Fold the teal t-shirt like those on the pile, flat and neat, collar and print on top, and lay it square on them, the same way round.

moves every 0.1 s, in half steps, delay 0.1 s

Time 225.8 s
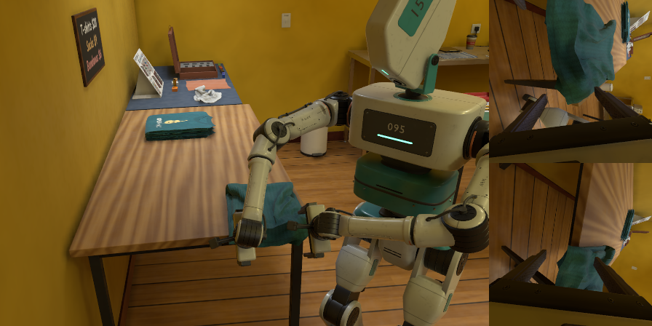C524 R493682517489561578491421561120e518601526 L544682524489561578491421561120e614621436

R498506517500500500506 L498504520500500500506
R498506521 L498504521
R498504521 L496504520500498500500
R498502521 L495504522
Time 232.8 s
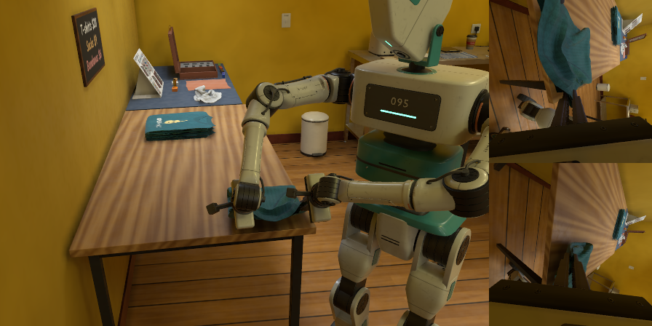C524 R492660522488562578491421561008e513577531 L543661529489562578491421561008e612600437

R498492499500502500500 L500492500498502499500
R498486499497504501500 L498486499
R498480499496504500500 L498480499496502500500
R500474500496502500500 L498474499496502500500
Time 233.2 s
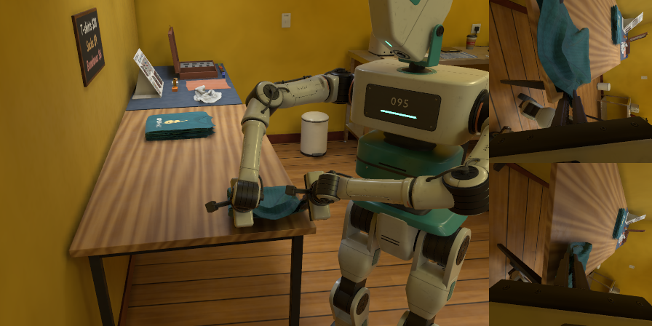C524 R492659522489562577492422562008e512576532 L543659529490562578491422562008e611598437

R497468501494500499500 L498466499494502499500
R496462500492500498500 L496462498492502498500
R496456498491502500500 L497456496489502499500
R496450498489502499500 L498452495489502499500
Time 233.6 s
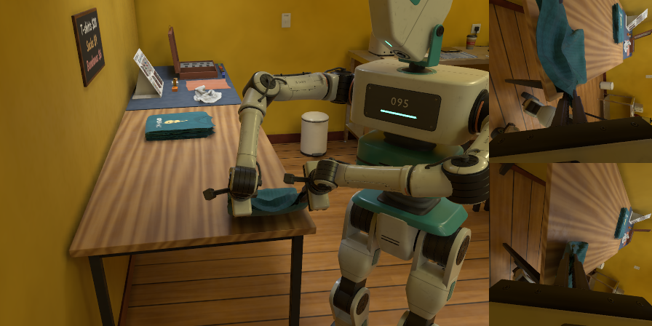C524 R491652522491566574492425566008e510570536 L543652529491566574492425566008e609591437

R496446498488502498500 L497448494487502500500
R496446498485504499500 L497446494485502499500
R497448496485504499500 L497446494485504499500
R497448496485504499500 L500448491485504499500
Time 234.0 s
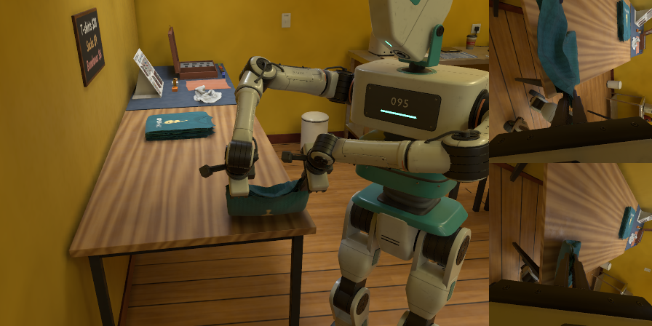C524 R490641522492574567492432573008e508560544 L542641527492573567492432573008e607579438

R497448496485504499500 L499448488483504498500
R497446496483504498500 L499446488481506497500
R497446496481506497500 L499446486480506498500
R498446495480508498500 L499446481480508498500
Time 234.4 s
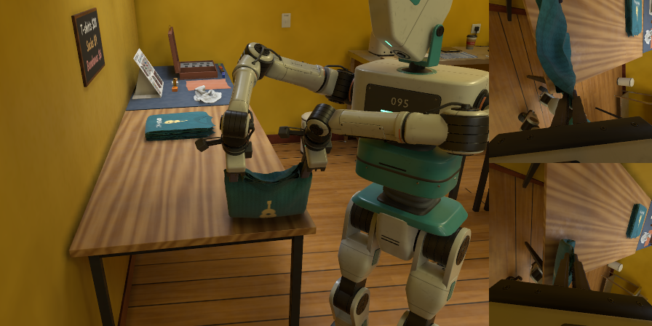C524 R490629521495582558494442581008e507553553 L542629525496582558494442581008e605567442

R499446493479510500500 L500446475479508498500
R501446489478510499500 L501446473478510499500
R501448489478512499500 L500446470477512501500
R501448489478512499500 L501450469477512501500
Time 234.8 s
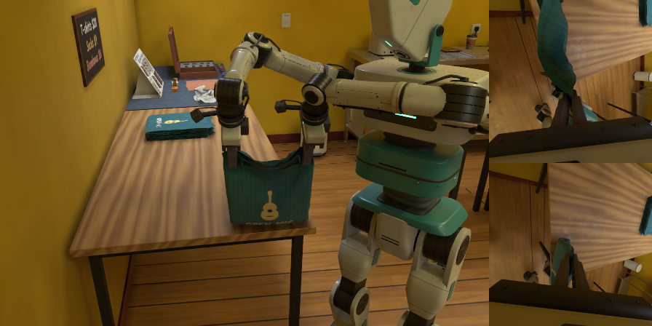C524 R490618519499590544499456590008e507547562 L542617520499590544499456590008e604555447

R502452488477512501500e506476540 L502454467477512501500
R503454486477512501500 L503454465477512501500
R506458485477512501500 L502458462477512501500
R507462483476512503500 L503462461475512500500
